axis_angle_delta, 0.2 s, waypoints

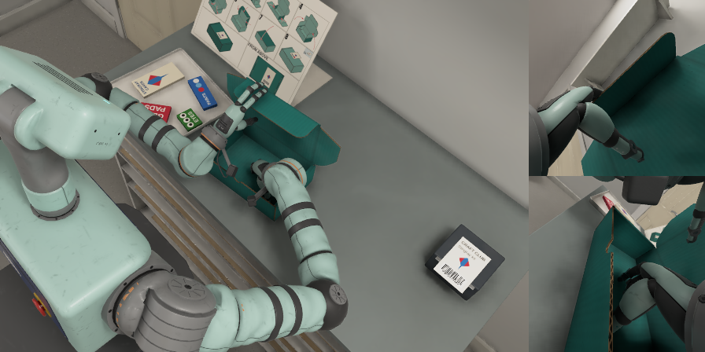R 465 -10 12, 1 1 -100, 37 93 1, 59, tips 13 -10 102, 13 85 105, 5 37 62. L 535 78 192, 98 1 -22, -22 0 -98, 81, tips 13 11 103, 17 -83 105, 3 -90 106. Base. Camera -15 -462 1110, 39 36 -85, 72 -69 4

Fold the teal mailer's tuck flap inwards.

right position: 0.0 -0.1 -0.7; rotation: -0.67 0.38 -0.64 1.1; gripper: 4.4; thumb: 0.0 0.4 0.1; index: 0.1 -1.1 0.2; middle: 0.0 0.0 0.0
left position: 0.3 0.1 -0.8; rotation: -0.02 -1.00 0.01 2.0; thumb: 0.0 0.0 0.0; index: 0.0 0.6 0.1; middle: 0.0 0.0 0.0
base: 0.0 0.0 0.0
